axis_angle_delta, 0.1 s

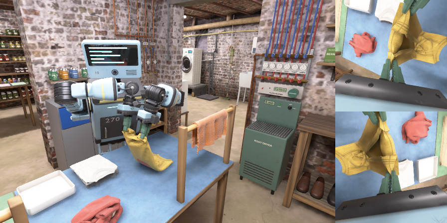R 474 -46 1079, 19 -23 -95, 40 -87 29, 4. L 594 6 1080, 0 -30 -95, -44 86 -27, 7. Base. Camera 1381 -256 1478, -85 42 -32, 44 90 1

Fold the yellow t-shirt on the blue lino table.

right position: 0.5 -0.9 -1.4; rotation: -0.93 -0.36 0.00 1.6; gripper: 0.0
left position: 0.4 -0.9 -1.4; rotation: -0.87 -0.50 -0.01 1.6; gripper: 0.7
base: 0.0 0.0 0.0
